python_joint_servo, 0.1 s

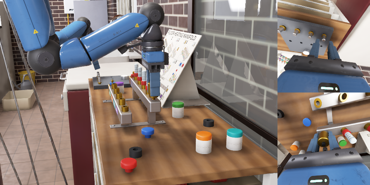R joints -5 6 109 0 -114 5, 462 -183 1021, 2 0 -100, 1 100 0, 33. L joints 60 6 100 13 -99 -57, 332 555 980, 26 0 -97, 0 100 0, 30. Torso joints 834. Base. Camera 245 -1114 1261, 17 95 -25, 98 -19 -2
right.servo_j([-0.087, 0.112, 1.899, -0.002, -1.996, 0.096])
right.gripper.move(0.033)
left.servo_j([1.051, 0.111, 1.745, 0.231, -1.721, -0.999])
left.gripper.move(0.030)
torso.move(0.834)
base.move(0.000, 0.000, 0.000)

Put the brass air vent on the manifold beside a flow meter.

right.servo_j([-0.085, 0.113, 1.889, -0.001, -1.996, 0.095])
right.gripper.move(0.023)
left.servo_j([1.051, 0.110, 1.748, 0.231, -1.722, -0.999])
